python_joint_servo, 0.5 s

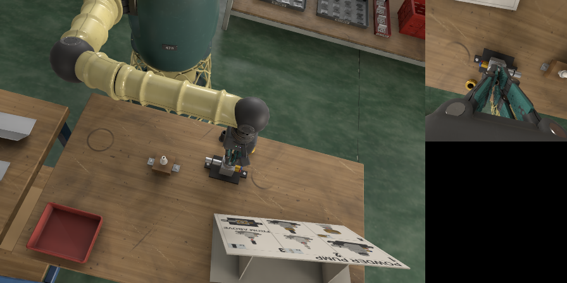R joints 111 5 90 77 110 96 -95, 726 219 117, 0 0 -100, -21 -98 0, 6. Torso joints 411. Base. Camera 1119 47 964, -45 12 -88, -1 99 14
arm.servo_j([1.932, 0.081, 1.576, 1.342, 1.915, 1.682, -1.650])
arm.gripper.move(0.006)
torso.move(0.411)
base.move(0.000, 0.000, 0.000)

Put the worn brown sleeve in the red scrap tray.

arm.servo_j([1.954, 0.073, 1.591, 1.311, 1.933, 1.710, -1.677])
arm.gripper.move(0.000)
